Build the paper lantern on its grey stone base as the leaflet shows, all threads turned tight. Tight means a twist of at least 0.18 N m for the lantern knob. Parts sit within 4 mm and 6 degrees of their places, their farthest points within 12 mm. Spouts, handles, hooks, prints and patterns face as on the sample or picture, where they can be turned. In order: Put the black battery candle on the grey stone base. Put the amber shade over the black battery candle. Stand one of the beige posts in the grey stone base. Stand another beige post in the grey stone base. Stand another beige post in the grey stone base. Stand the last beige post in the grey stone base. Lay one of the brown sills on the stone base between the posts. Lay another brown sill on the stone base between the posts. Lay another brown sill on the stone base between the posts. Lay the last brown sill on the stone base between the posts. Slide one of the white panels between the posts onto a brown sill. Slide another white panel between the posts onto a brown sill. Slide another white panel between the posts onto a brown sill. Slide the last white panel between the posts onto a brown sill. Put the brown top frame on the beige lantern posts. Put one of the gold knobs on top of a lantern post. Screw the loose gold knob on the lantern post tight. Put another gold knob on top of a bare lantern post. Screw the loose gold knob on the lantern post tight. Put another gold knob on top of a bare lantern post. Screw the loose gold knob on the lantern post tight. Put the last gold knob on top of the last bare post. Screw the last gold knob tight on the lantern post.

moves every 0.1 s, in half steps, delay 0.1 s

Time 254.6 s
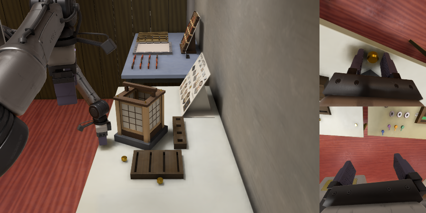C527 R451574403500600500524500403094e446552325 L427716570500600499476500597043e380607593

hold
hold
L500500500500500500473
hold
hold
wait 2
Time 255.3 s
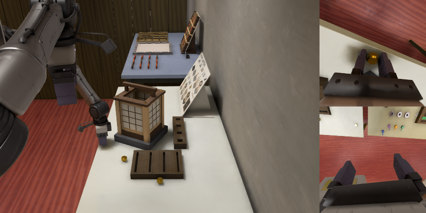C527 R451574403500600500524500403094e446552325 L427717570500600500476500597028e380607592

hold
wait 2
L500488500
L500470500
L500440503
L501412501
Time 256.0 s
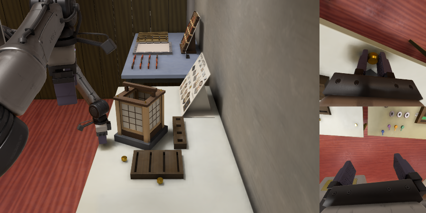C527 R451574403500600500524500403094e446552325 L427714570500600500476500597025e379606593

L501386501
L500372500
L503364500
L504362498500498500500
L520366496500486500500
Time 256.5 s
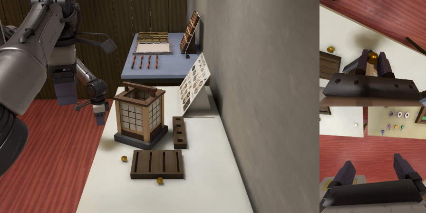C527 R451574403500600500524500403094e446552325 L427685570500600500476500597025e369590599

L541372493500468500500
L562384491499452501500
L576402490499442501500e537494501
L586424494500432500500
L598446499500422500500
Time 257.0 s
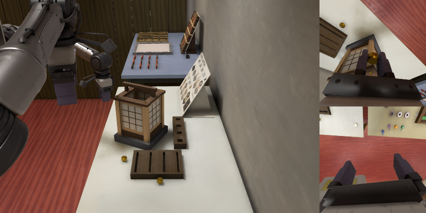C527 R451574403500600500524500403094e446552325 L438654568499600500448500585025e367582600

L604460507500414500500
L610466512500408500500
L610466521501404499500
L609468528501404499500e584510475
L604472539501404499500e583502473
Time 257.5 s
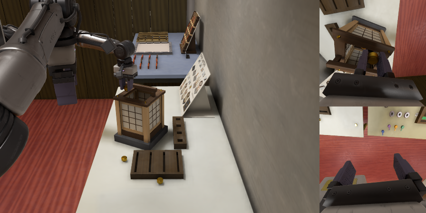C527 R451574403500600500524500403094e446552325 L464643570499600499403500524025e388586597

L602480551500402500500
L597488560500404500500
L589492566501410499500
L576502565503420500500
L563516556503434500500
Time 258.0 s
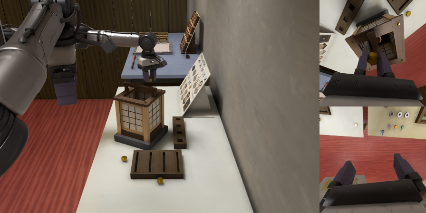C527 R451574403500600500524500403094e446552325 L490638583500600498418499443025e409588588

L546538541503452500500
L529556528503470497500
L512562516501484499500
L503550508
L501528501
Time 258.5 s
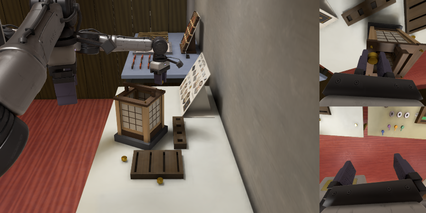C527 R451574403500600500524500403094e446552325 L500647593500600499446499416025e420592579

hold
L499502501
hold
hold
L501502501
